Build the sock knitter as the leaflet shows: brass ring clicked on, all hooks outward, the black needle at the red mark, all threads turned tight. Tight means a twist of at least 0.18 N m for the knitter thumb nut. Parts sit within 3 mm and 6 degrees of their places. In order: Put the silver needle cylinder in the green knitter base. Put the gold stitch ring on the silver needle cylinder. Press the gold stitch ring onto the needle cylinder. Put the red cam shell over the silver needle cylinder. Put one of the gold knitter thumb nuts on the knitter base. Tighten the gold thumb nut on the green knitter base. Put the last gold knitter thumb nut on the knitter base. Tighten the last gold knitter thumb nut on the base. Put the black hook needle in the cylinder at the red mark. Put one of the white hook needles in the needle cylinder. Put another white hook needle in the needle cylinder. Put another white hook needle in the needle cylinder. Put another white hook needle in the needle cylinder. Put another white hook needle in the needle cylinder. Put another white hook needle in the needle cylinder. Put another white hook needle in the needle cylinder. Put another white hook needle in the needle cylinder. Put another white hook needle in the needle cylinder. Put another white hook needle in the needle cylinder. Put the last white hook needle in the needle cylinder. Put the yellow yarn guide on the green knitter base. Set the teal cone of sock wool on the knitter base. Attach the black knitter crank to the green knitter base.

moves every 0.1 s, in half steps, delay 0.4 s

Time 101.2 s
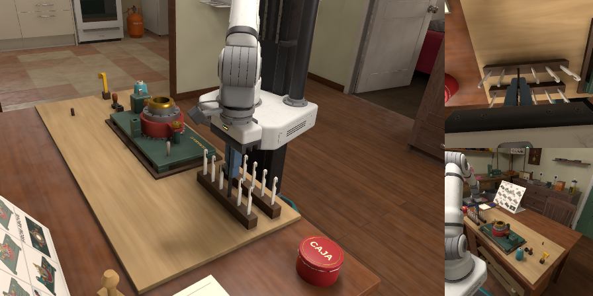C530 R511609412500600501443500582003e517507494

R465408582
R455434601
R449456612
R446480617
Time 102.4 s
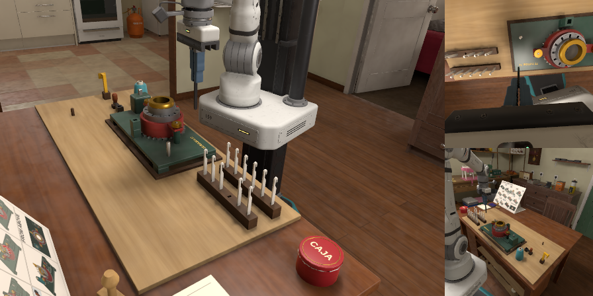C530 R488579462501600500443500582003e517488541

R465518573
R480522541
R489526519
R497530505
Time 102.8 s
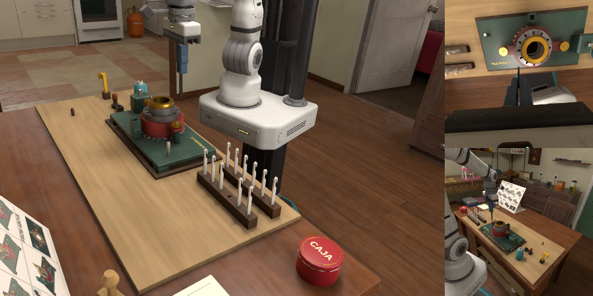C530 R477582485501600500443501582003e522487555

R497530501
R500520500
R500508500499500502500
hold
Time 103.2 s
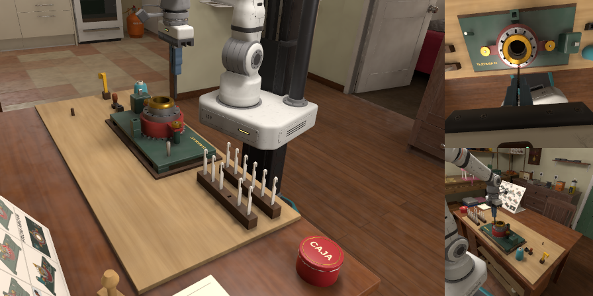C530 R473587493501600501443500582003e524487557

hold
R498506499
R498514499
R500524500
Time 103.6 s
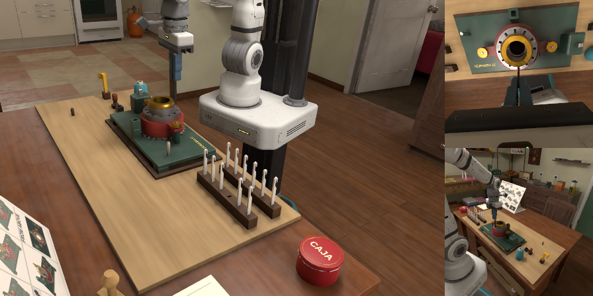C530 R473590493500600500443500582003e524487557

R500532500
R500542500
R500548500
R500544500
